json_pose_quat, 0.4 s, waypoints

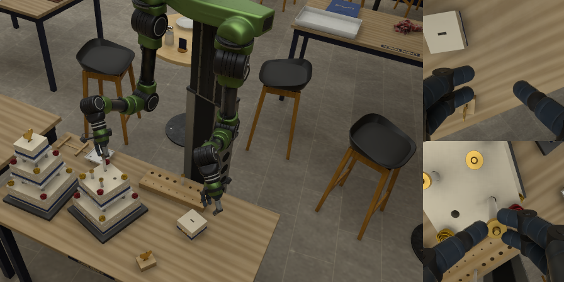R 461 -134 1051, -1 -6 -100, -30 -95 6, 10, tips 0 -14 144, 12 12 146, -12 14 146. L 350 388 1032, 0 0 -100, 31 95 0, 38, tips 0 28 145, 12 -27 146, -12 -27 147. Base. Camera 1208 977 2293, -61 -44 -66, -64 77 7
{"right": {"position": [0.461, -0.134, 1.051], "rotation": [0.030, 0.988, -0.150, 0.000], "gripper": 0.010, "thumb": [0.000, -0.014, 0.144], "index": [0.012, 0.012, 0.146], "middle": [-0.012, 0.014, 0.146]}, "left": {"position": [0.350, 0.388, 1.032], "rotation": [0.000, 0.158, 0.987, -0.001], "gripper": 0.038, "thumb": [0.000, 0.028, 0.145], "index": [0.012, -0.027, 0.146], "middle": [-0.012, -0.027, 0.147]}, "base": [0.000, 0.000, 0.000]}

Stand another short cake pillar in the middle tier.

{"right": {"position": [0.461, -0.132, 1.039], "rotation": [0.038, 0.988, -0.151, 0.000], "gripper": 0.000, "thumb": [0.000, 0.001, 0.138], "index": [0.012, -0.003, 0.139], "middle": [-0.012, 0.000, 0.140]}, "left": {"rotation": [0.001, 0.161, 0.987, -0.001], "thumb": [0.000, 0.029, 0.145], "middle": [-0.012, -0.027, 0.146]}}
